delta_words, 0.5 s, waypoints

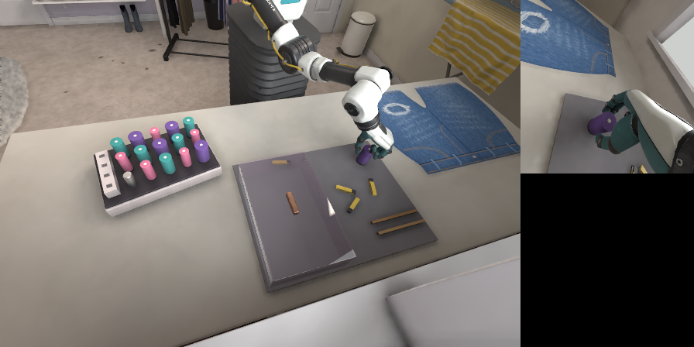R 388 564 499, 0 100 0, 99 0 -15, 41, tips 15 19 124, 24 75 125, 6 75 125, -10 40 66, -21 39 60. Base. Camera 621, 6 82 57, 100 -8 0

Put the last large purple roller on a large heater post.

R right 1 down 4 away 1 tipaway 0 close 25t501519496i499492498m500492498r500500500l500500499 B500500500
